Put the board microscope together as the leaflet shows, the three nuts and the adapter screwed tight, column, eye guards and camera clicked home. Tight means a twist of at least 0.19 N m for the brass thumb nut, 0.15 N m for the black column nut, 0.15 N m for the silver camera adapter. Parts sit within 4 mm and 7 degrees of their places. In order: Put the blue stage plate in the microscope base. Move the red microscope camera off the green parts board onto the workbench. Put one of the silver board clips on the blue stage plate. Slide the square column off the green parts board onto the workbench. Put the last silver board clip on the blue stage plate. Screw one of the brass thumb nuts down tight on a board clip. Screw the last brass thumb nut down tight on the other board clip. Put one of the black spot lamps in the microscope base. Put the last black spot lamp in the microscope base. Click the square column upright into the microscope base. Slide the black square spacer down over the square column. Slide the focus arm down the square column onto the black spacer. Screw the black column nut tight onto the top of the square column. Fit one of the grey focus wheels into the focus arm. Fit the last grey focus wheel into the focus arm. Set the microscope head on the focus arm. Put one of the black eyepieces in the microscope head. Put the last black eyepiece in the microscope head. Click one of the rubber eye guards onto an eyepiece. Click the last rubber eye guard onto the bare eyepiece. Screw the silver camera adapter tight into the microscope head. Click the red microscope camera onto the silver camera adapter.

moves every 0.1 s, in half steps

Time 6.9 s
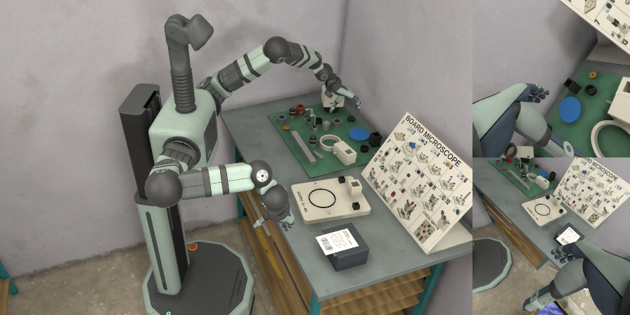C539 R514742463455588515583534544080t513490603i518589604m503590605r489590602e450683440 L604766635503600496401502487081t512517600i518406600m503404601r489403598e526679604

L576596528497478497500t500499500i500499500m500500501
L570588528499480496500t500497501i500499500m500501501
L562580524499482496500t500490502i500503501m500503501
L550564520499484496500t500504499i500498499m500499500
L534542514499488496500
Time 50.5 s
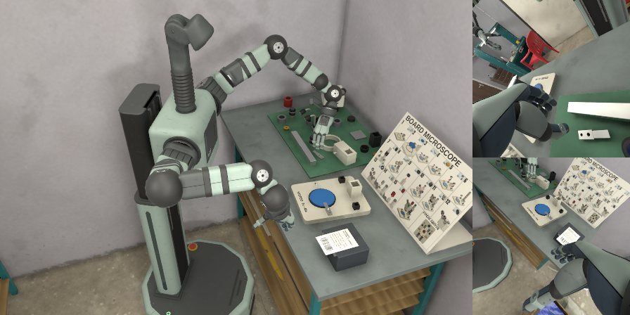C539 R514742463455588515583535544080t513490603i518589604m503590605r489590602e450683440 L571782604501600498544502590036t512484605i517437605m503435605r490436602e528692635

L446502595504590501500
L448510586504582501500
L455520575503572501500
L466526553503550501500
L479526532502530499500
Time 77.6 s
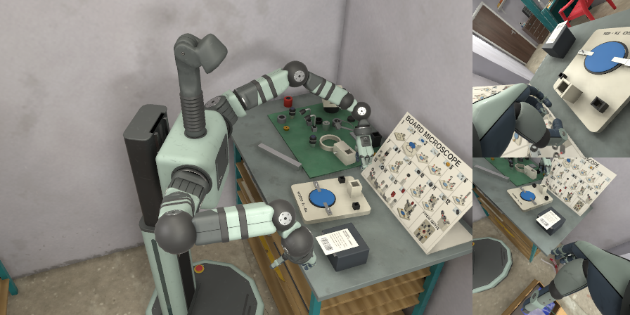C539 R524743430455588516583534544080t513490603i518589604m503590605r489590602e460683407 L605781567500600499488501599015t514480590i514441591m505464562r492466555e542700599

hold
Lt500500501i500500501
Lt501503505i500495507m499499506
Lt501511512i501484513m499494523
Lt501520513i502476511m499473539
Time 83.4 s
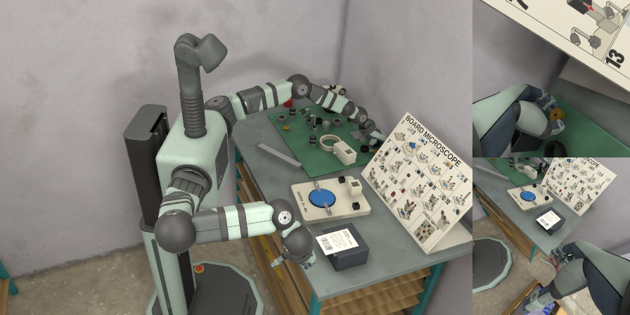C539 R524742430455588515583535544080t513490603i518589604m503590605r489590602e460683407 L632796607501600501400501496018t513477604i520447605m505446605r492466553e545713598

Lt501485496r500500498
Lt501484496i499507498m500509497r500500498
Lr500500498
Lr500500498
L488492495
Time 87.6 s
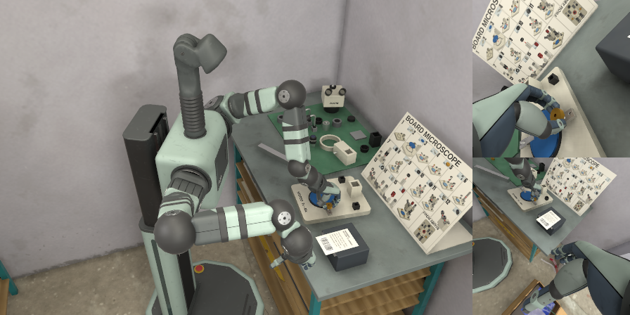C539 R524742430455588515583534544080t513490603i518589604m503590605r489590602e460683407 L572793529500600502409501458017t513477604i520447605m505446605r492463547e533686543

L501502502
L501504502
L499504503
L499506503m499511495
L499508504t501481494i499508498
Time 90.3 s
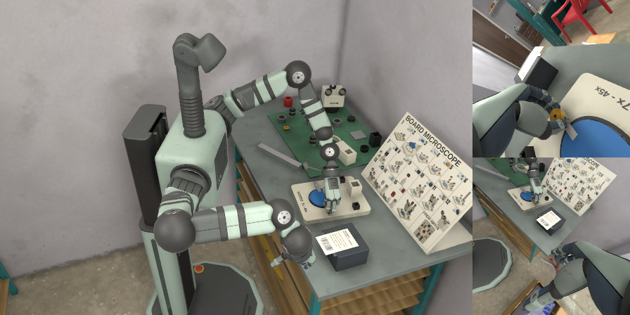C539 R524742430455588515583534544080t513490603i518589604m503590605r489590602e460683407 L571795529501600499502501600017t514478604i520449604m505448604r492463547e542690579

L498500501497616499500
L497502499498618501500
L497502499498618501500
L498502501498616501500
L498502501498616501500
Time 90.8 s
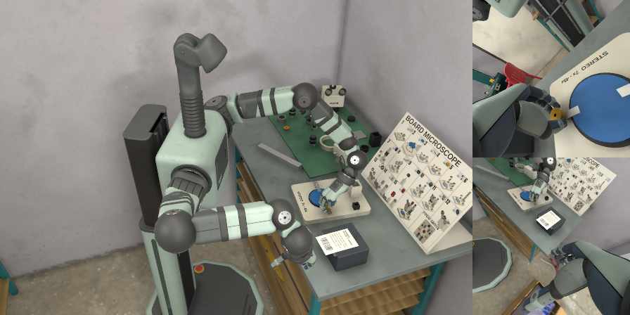C539 R524742430455588515583534544080t513490603i518589604m503590605r489590602e460683407 L571795529500600498589501546017t514477604i520448605m505447605r492463547e547703565

L498502501498616501500
L498502501500618500500t498477492i498508497m500511495
L498502501500618500500
L498502501500610500500
L498502501500592500500
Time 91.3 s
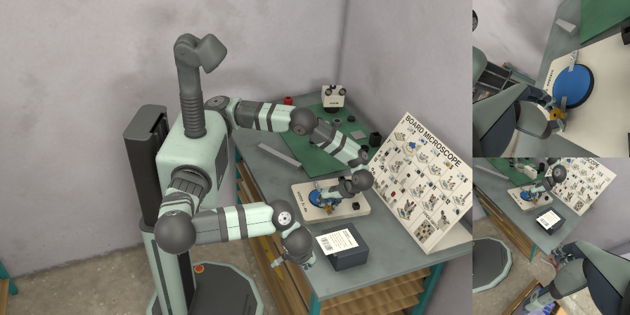C539 R524742430455588515583534544080t513490603i518589604m503590605r489590602e460683407 L571795530498600499584501446017t513476604i520448604m506446605r492463547e544713545

L496502499501566502500
L496502499501534502500
hold
L494502502498502501500
hold
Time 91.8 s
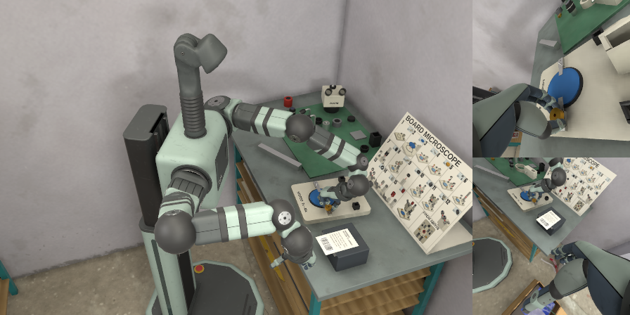C539 R524742430455588515583534544080t513490603i518589604m503590605r489590602e460683407 L571795530498600500571501429017t513477604i520448604m506446605r492463547e540714537

hold
L496502501500498500500t499486496i499505499m499508497
L496502499500490500500t500498500i500501500m500501500
L494502500500476500500t500501500i500499500m500499500
L496502499500460500500
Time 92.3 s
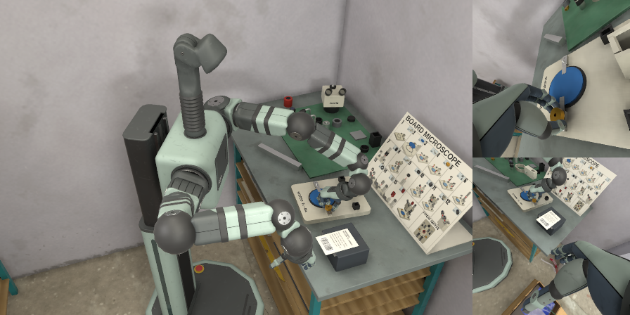C539 R524742430455588515583534544080t513490603i518589604m503590605r489590602e460683407 L571795529498600500577502436020t513478604i520447605m506445605r492463547e541714539

L496502499500430500500t500500499m500499500
L496500501499404498500t500501500i500500499
L498498501499394498500t500504500i500497500m500496500
L498498501500392500500t500505500i499494500m500495500r500502503
L498496501500392500500t500503500i499493500r500501504
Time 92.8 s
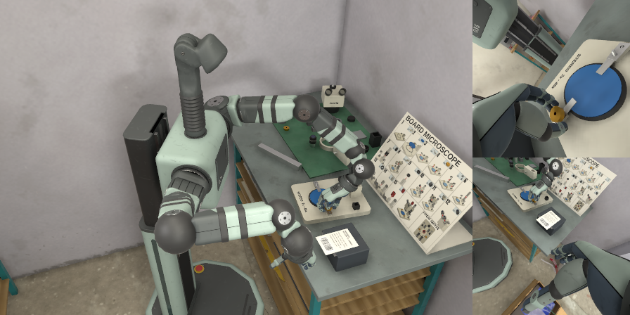C539 R524742430455588515583534544080t513490603i518589604m503590605r489590602e460683407 L571796529499600499596501526029t512482604i520441605m506440605r492465548e547709558

L498496501502392499500i500496500r500501504
L499498503502392499500r500501505
L501498502501392497500i500501501r500501504
L501498502501392497500t500499500r500501504e485452557
L499498503500392500500
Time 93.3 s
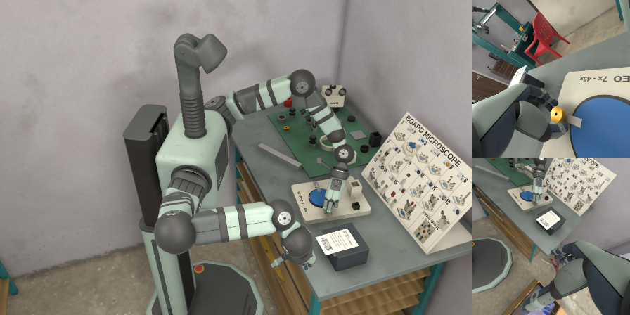C539 R524742430455588516583534544080t513490603i518589604m503590605r489590602e460683407 L571796529500600501527500596031t512483604i520439606m506439605r492466555e545695573

L499498503500392500500
L501498502502392499500
L501498502502392499500
L498498501501392497500
L498498501499402498500
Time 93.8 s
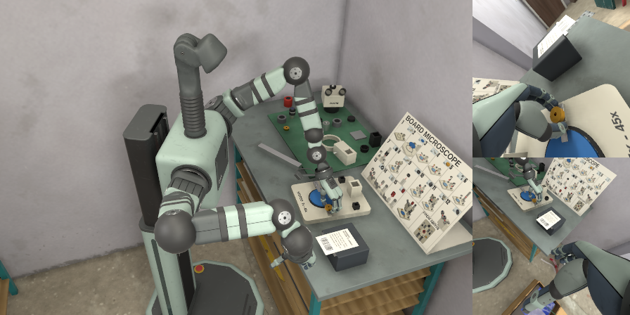C539 R524742430455588515583534544080t513490603i518589604m503590605r489590602e460683407 L571795529499600501433499574030t512482604i520440606m506439605r492466556e540685577

L500500500499412498500
L500500500502416499500
L500498500502416499500
L500498500501414497500
L500500500501406497500
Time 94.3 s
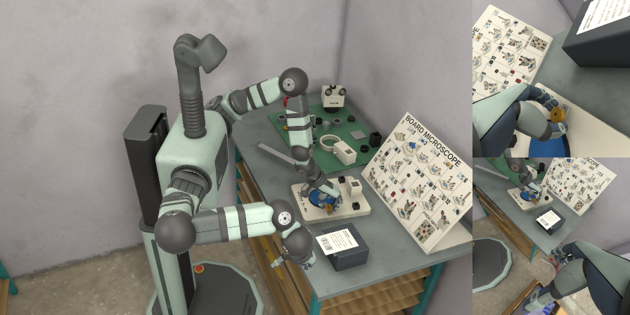C539 R524742430455588515583534544080t513490603i518589604m503590605r489590602e460683407 L571795529499600500400499503030t512482604i520440606m506439605r492466556e536683555

L501500502502396499500
L499500503502390499500
L499500503502390499500
L498500501500402500500e511552467
L496500499500422500500e520552489
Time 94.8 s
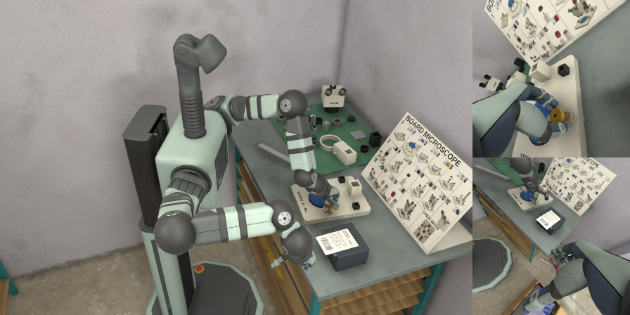C539 R524742430455588515583534544080t513490603i518589604m503590605r489590602e460683407 L572795529500600500439500421030t512482604i520440606m506439605r492466556e535693539

L496500501500454500500
hold
L496500501500498500500
hold
Li500502500m500501500
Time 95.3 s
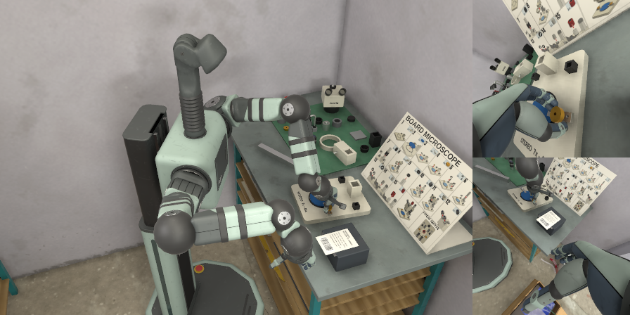C539 R524742430455588515583534544080t513490603i518589604m503590605r489590602e460683407 L571795529500600500451500413030t512482604i520440606m506439605r492466556e536697539

Lt500496501i500506500m500505500
L497498503502502499500i500506500
Lt500496500i500506500m500505500
L496498501499502498500t500494500i500502500m500505500
Lm500505500
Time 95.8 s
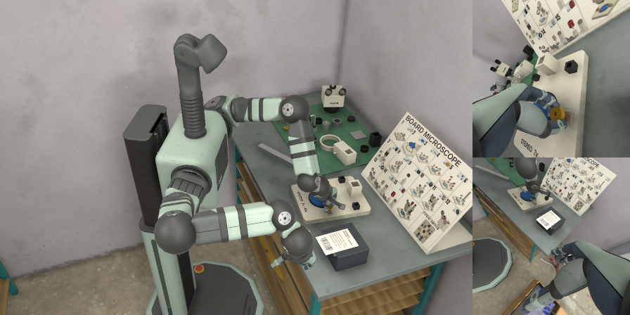C539 R524742430455588515583534544080t513490603i518589604m503590605r489590602e460683407 L571795529501600500449501414020t513477605i520445606m506445606r492466556e536697538

L498498501500504500500t500497499i500505499m500502499
Lt501489496i499510497m499506497r500500498
L499500503500504500500t502480493i498514496m499510495
L498500501498520501500t502477491i497515495m499512495r500500497
L499498503498544501500t502477491
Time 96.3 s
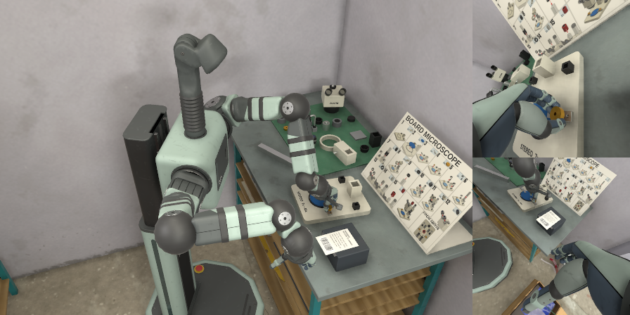C539 R524742430455588516583534544080t513490603i518589604m503590605r489590602e460683407 L571795529500600500443501418017t513476604i520446606m505446605r492466553e536695539

L499498503500572500500r500500498
L499498503500596500500t502478492i498515495r500500498
L499500503498606501500r500500498
L499500503498604501500
L499498503498596501500r500500498
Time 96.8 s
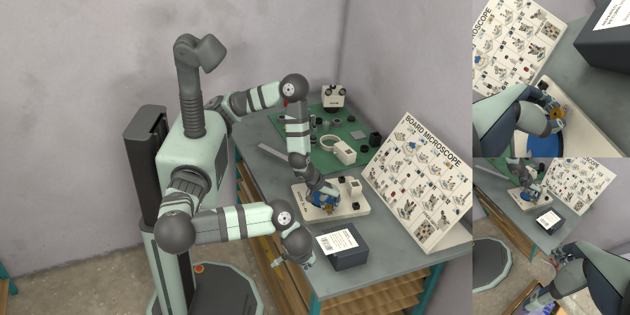C539 R524742430455588516583534544080t513490603i518589604m503590605r489590602e460683407 L571795529500600500400500498017t513476604i520447606m504447605r492466550e537686551

L498500501498590501500
L498500501498586501500
L498498501498584501500r500499498e515510606
L498498501498586501500
L498500501498592501500
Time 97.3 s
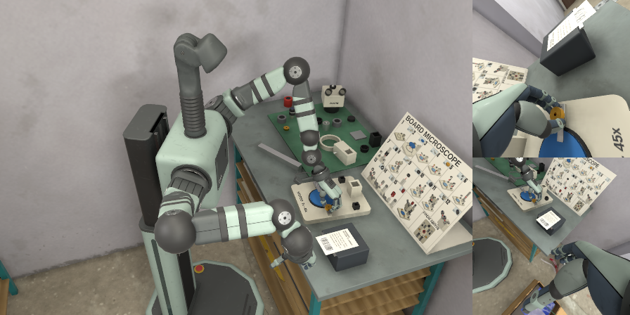C539 R524742430455588516583534544080t513490603i518589604m503590605r489590602e460683407 L571795529499600500423500564016t513476604i520447606m504447605r492465548e540686578

L498498501498602501500
L498498501497610499500r500499499
L498498501497612499500
L498498501500612500500
L497498499500612500500t501477491
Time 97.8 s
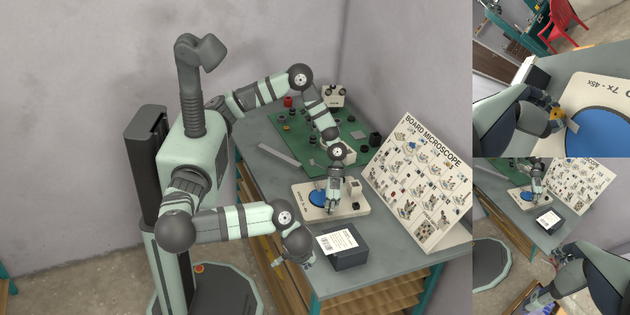C539 R524742430455588515583534544080t513490603i518589604m503590605r489590602e460683407 L571795529500600500513500599016t513476604i520447606m504447605r492464547e544692580

L497498499498612501500
L498498501498612501500
L498498501500612500500
L498500501500612500500
L498500501500612500500
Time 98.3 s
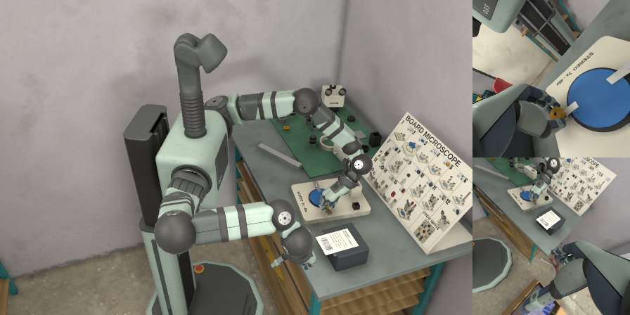C539 R524742430455588515583534544080t513490603i518589604m503590605r489590602e460683407 L571796529499600500596501527016t512476604i520447606m504447605r492464547e547705562

L498500501500610500500
L498500501500604500500
L498498501500586500500
L496498501500562500500e479504448
L496498501499530498500
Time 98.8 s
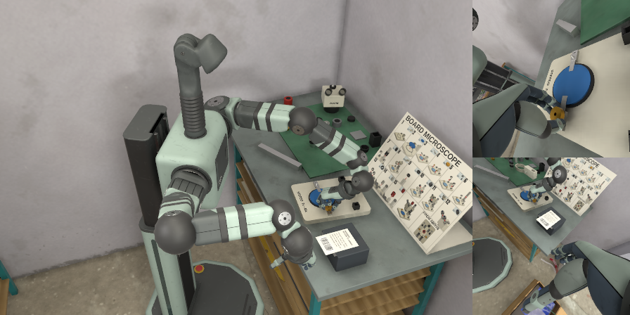C539 R524743430455588515583534544080t513490603i518589604m503590605r489590602e460683407 L571795529499600501587501451016t512476604i520447606m504447605r492464547e543711543

L496498501499508498500
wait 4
L496498499
hold
hold
L496498499500496500500t500486496i498509497m500506498
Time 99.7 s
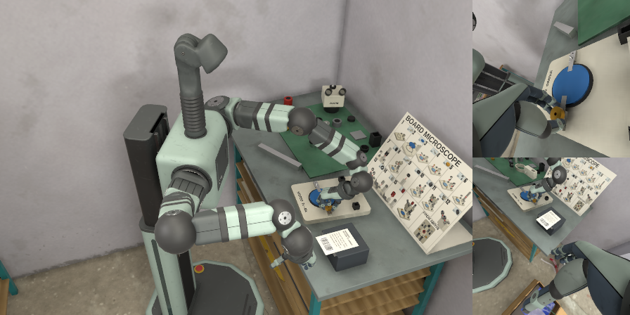C539 R524742430455588515583534544080t513490603i518589604m503590605r489590602e460683407 L571795529500600500587500451016t512476604i520447606m504447605r492464547e542711542

L496498499500490500500t500498500i500502500m500501500
L496498501500476500500t500501500i500499500m500499500
L496500501500456500500
L496500501499426498500t500500499i499499500m500499500
L497500503499400498500t500500499m500499500
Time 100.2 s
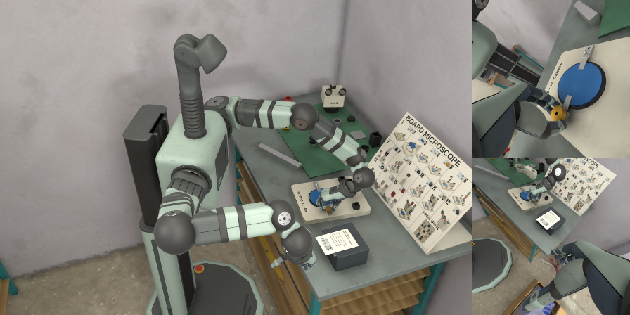C539 R524742430455588516583534544080t513490603i518589604m503590605r489590602e459683407 L571796528500600501599500484021t512479604i520445606m504446605r492464547e545709550

L497498505500388500500t500503500i500496500m500496500
L497498505500384500500t501505500i500493499m500494500r500501504
L497498503500384500500t502505500i500495499
L498498501499386498500t501502500m501497500r500501504
L498498501501386497500t500499500r500501505
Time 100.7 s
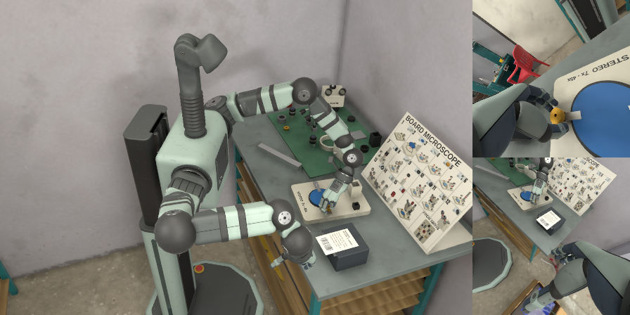C539 R524742430455588515583534544080t513490603i518589604m503590605r489590602e459683407 L571796529500600500569500572032t513484604i520439605m504440605r492465550e546698571

L499498503502386499500e483458564
L499498503500386500500r500500504
L499498503499386498500r500500502
L501500502502386499500
L500498500502388499500
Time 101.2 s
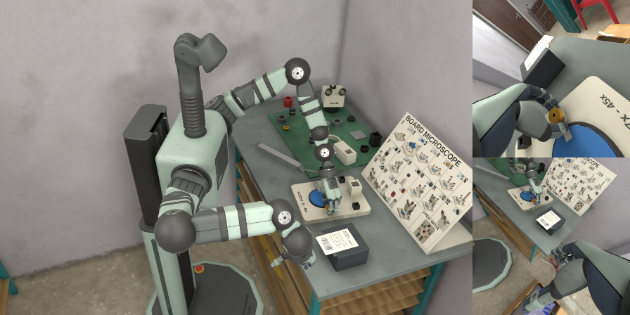C539 R524742430455588515583534544080t513490603i518589604m503590605r489590602e460683407 L570796529499600501469499595031t512482604i520439605m505439605r492466555e541688582

L500498500501398497500
L500498500501408497500
L500500500501412497500
L501500502501414497500
L500500500500416500500
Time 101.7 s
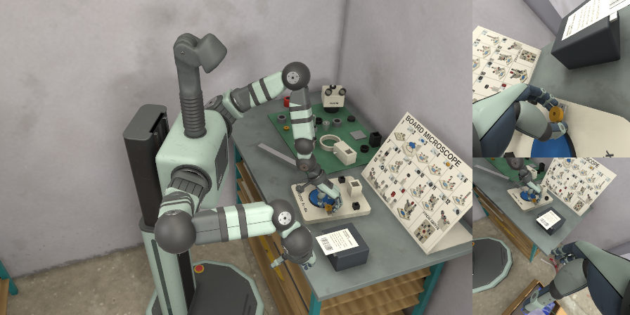C539 R524742430455588515583534544080t513490603i518589604m503590605r489590602e460683407 L571795529499600500404499526031t512482604i520439605m505439605r492466555e539684563

L500500500500408500500
L501500502502398499500
L499498503502390499500
L498500501502384499500
L498500501502392499500
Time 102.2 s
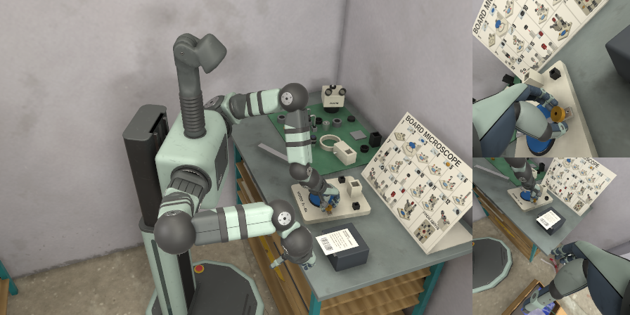C539 R524742430455588515583534544080t513490603i518589604m503590605r489590602e460683407 L571795529500600499416499446031t512482604i520439605m505439605r492466555e535691542

L496502499502412499500
L496502499501442502500
L496500501501474502500
L497498503500494500500
hold
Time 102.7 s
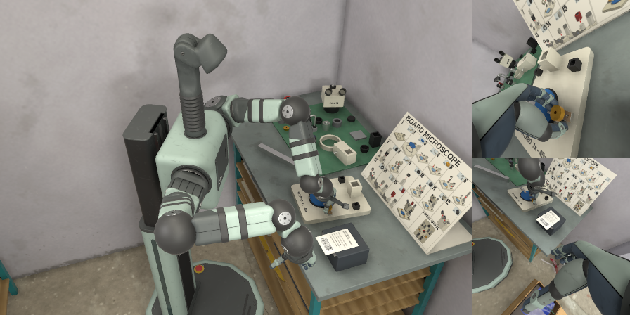C539 R524742430455588515583534544080t513490603i518589604m503590605r489590602e460683407 L571795529500600499459499409031t512482604i520439605m505439605r492466555e536697537

hold
hold
L501500502
L501500504
L501500504
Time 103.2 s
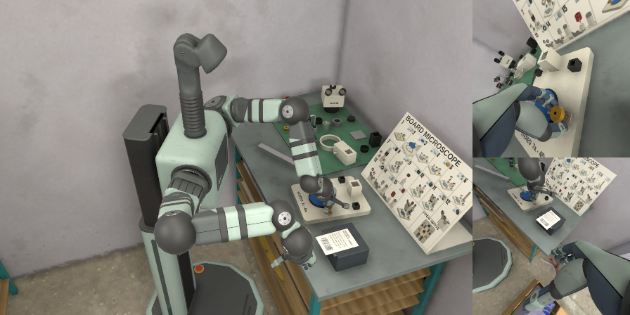C539 R524742430455588516583534544080t513490603i518589604m503590605r489590602e460683407 L571795529500600499459499409031t512482604i520439605m505439605r492466555e536697537

hold
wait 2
L498498501t500497500i500504500m500504500
L498496501501502497500t500496500i500505500m500505500
Li500505500m500505500
L499498503500502500500t500496500i500505500m500505500
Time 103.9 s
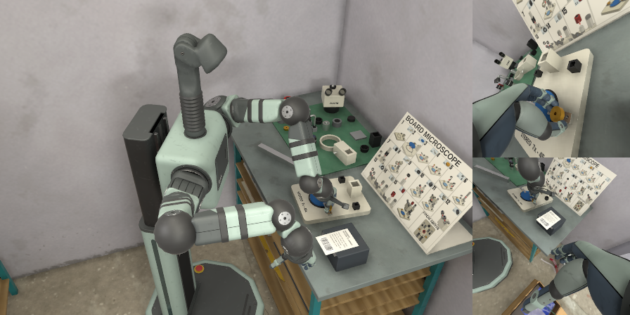C539 R524742430455588515583534544080t513490603i518589604m503590605r489590602e460683407 L571795529501600500458500409023t513479604i520443605m505443606r492466555e536697537

L499500503500502500500i500506500m500500499
L499500503500504500500t500497501i500501500
Lt500497499i500503499m500504499
L496498501500506500500t501488497i499507498m500508498r500500498
L498500501498524501500t502484495i498510497m499510497
